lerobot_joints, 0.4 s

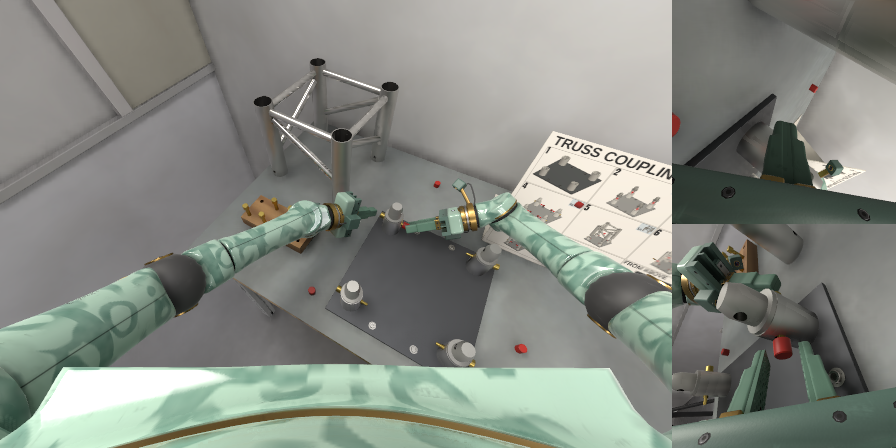R joints 39 35 -49 52 -79 81 -85, 487 -201 50, 8 89 -44, 67 -37 -64, 31. L joints 44 6 -68 54 112 -19 38, 537 -97 50, 41 -81 -42, 43 -23 87, 0. Torso joints 391. Base. Head 0 57. Camera 119 0 634, 54 0 -84, 0 -100 0
{"right_j1.pos": 38.6, "right_j2.pos": 34.7, "right_j3.pos": -49.1, "right_j4.pos": 51.6, "right_j5.pos": -79.2, "right_j6.pos": 80.5, "right_j7.pos": -85.0, "right_grip.pos": 28, "left_j1.pos": 43.6, "left_j2.pos": 6.3, "left_j3.pos": -68.2, "left_j4.pos": 54.1, "left_j5.pos": 112.2, "left_j6.pos": -19.0, "left_j7.pos": 37.7, "left_grip.pos": 0, "t1.pos": 390.9, "forward.pos": 0.0, "left.pos": 0.0, "turn_left.pos": 0.0, "pan.pos": 0.1, "tilt.pos": 57.0}

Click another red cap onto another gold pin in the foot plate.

{"right_j1.pos": 38.4, "right_j2.pos": 42.0, "right_j3.pos": -49.0, "right_j4.pos": 58.9, "right_j5.pos": -80.4, "right_j6.pos": 81.5, "right_j7.pos": -87.2, "right_grip.pos": 38, "left_j1.pos": 45.8, "left_j2.pos": 13.6, "left_j3.pos": -72.4, "left_j4.pos": 62.9, "left_j5.pos": 116.5, "left_j6.pos": -20.9, "left_j7.pos": 41.9, "left_grip.pos": 0, "t1.pos": 390.9, "forward.pos": 0.0, "left.pos": 0.0, "turn_left.pos": 0.0, "pan.pos": 0.1, "tilt.pos": 57.0}
